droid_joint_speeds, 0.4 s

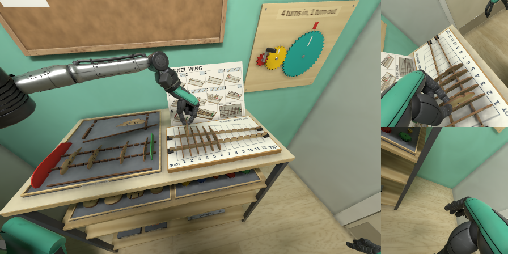R joints 83 111 -125 123 -164 17 -117, 301 -432 711, 0 0 -100, 100 0 0, 96, tips 15 -12 123, 21 106 124, 4 106 125, -13 107 122, -28 104 102. L joints 119 50 -107 94 117 -65 -22, 523 153 989, -16 12 -98, -46 87 18, 0, tips 16 -39 124, 17 -54 125, 6 -45 64, -10 -42 57, -22 -41 52. Torso joints 219. Base. Head 15 30. Camera 155 24 1280, 74 23 -63, 26 -96 -4

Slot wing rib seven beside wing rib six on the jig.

[0.00, 0.00, 0.00, 0.00, 0.00, 0.00, 0.00, 0.00, 0.000, 0.000, 0.000, 0.000, 0.000, 0.000, 0.000, 0.000, 0.000, 0.000, 0.000, 0.000, 0.000, 0.000, 0.000, -0.12, -0.75, 0.06, -0.59, 0.09, 0.07, 0.15, 1.00, 0.000, 0.000, 0.000, 0.000, 0.000, 0.000, 0.000, 0.000, 0.000, 0.000, 0.000, 0.000, 0.000, 0.000, 0.000, -0.001, 0.000, 0.000, 0.000, 0.00, 0.00]
